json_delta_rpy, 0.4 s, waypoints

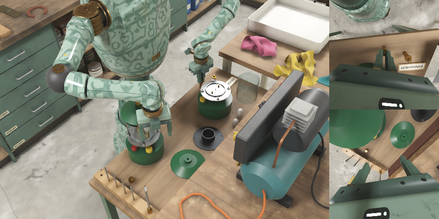R 461 -359 247, 0 1 -100, 65 76 0, 85. L 291 152 52, 1 0 -100, 33 94 1, 8. Base. Camera 1049 -919 1209, -48 50 -72, 77 64 -6

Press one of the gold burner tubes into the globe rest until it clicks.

{"right": {"position": {"x": 0.0, "y": -0.2, "z": -0.1}}, "left": {"position": {"x": 3.8, "y": -3.2, "z": 56.4}, "rotation": {"roll": 0.0, "pitch": -0.1, "yaw": 0.0}, "grip": 0.00}, "base": {"forward": 0.1, "left": -0.1, "turn_left": 0.0}}
